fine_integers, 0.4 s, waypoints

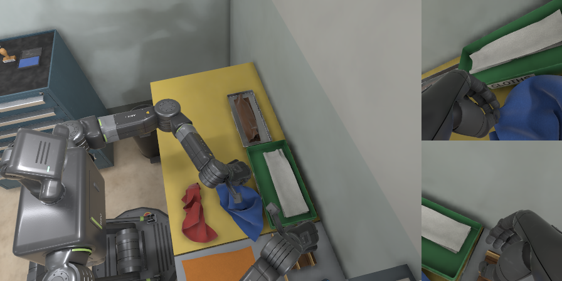R 675 -206 168, 0 34 -94, 100 0 0, 29, tips 15 25 124, 21 69 125, 4 69 125, -12 70 122, -28 71 109. L 574 16 65, -1 0 -100, -93 -38 1, 0, tips 16 -44 122, 21 -57 124, 4 -55 124, -13 -55 122, -28 -56 109. Base. Camera 431 -357 1037, 7 51 -86, 97 -23 -6
67503,-20615,16820,-20289,-20327,-3524,2857,1499,2510,12433,2094,6859,12490,402,6877,12521,-1242,6969,12182,-2792,7136,10927,57355,1590,6457,26028,-17482,-127,0,1583,-4369,12157,2101,-5697,12448,430,-5540,12376,-1267,-5466,12167,-2772,-5623,10914,0,0,0

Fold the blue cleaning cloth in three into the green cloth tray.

67492,-20594,16803,-20287,-20328,-3520,2834,1518,2511,12433,2091,6864,12488,404,6882,12518,-1239,6974,12179,-2787,7153,10928,56962,1820,7850,26017,-17491,-158,0,1596,-5084,11994,2010,-5097,12264,430,-5330,12381,-1268,-5253,12168,-2781,-5455,10915,-2,0,-1
